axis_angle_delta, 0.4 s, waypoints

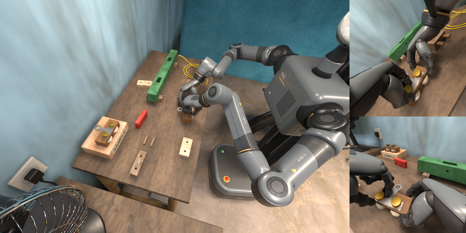R 529 -55 29, -14 56 -82, 99 2 -15, 43, tips 17 17 124, 26 76 125, 6 76 124, -14 43 56. L 518 21 56, -1 0 -100, -87 49 1, 23, tips 17 -27 124, 25 -66 125, 6 -68 125, -13 -40 66. Base. Camera 608 555 674, -1 -62 -78, -100 -6 6

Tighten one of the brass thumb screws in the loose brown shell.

right position: 0.0 0.0 0.0; rotation: -0.18 0.89 -0.43 0.1; gripper: 2.8; thumb: 0.3 2.4 -0.5; index: 0.1 -1.0 -0.2; middle: -0.1 -1.3 -0.4; ring: 0.0 0.0 0.0
left position: 0.1 -0.1 0.1; rotation: 0.00 -0.03 1.00 24.4; gripper: 0.3; thumb: 0.0 -0.7 -0.1; index: -0.1 0.7 -0.1; middle: 0.0 0.5 -0.1
base: 0.0 0.0 0.0
